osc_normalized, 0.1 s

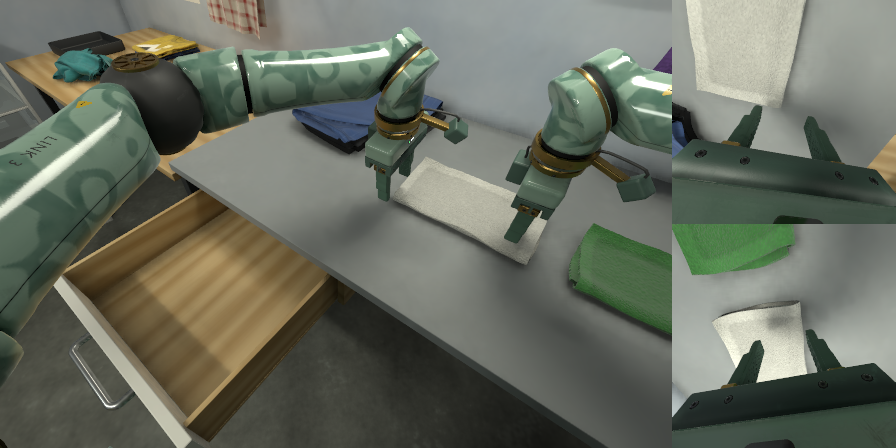R 633 -108 890, 15 -4 -99, -96 23 -15, 59. L 657 102 886, 18 -4 -98, -94 28 -19, 60. Base. Head 22 46. Camera 199 30 1245, 64 26 -72, 38 -93 0

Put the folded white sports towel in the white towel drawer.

[-0.008, 0.010, -0.012, 0.003, 0.010, -0.029, -0.08, 0.036, -0.069, -0.007, 0.011, 0.025, 0.000, -0.09, 0.000, 0.000, 0.000, 0.000, 0.000]
